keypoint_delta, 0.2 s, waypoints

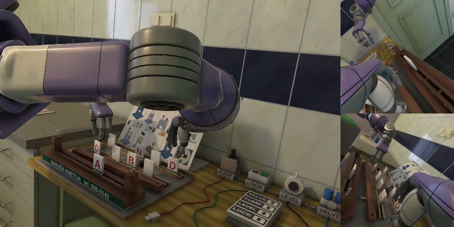R 44 258 737, -11 95 29, -36 -31 88, 35, tips 15 22 124, 24 72 125, 6 72 125, -10 40 66. L -231 307 938, 3 100 0, -70 2 72, 36, tips 15 -21 124, 24 -72 126, 6 -73 125, -10 -40 66. Base. Camera 446, 2 21 98, 99 -11 0

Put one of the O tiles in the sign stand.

R500500500498498504502501496t500500500i500500500m500500500r500500500 L492505534480500488513500520t500500500i500500500m500500500r500500500 B500500500
